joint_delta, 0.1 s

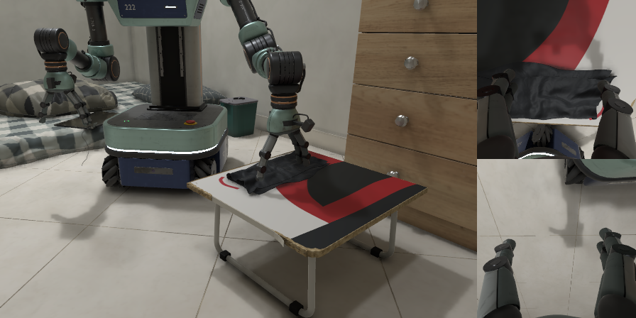R joints -13 0 128 0 -115 -90, 328 -238 297, 0 0 -100, 0 100 0, 126, tips 0 -75 146, 12 74 147, -12 74 147. L joints 27 24 64 19 -94 124, 537 442 250, -2 4 -100, 70 -71 -4, 126, tips 0 75 145, 12 -71 147, -12 -71 147. Torso joints 194. Camera 1352 424 559, -94 -10 -34, -11 99 0

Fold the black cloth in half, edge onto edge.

L495491517495493412480t500487501i500512499m500511499
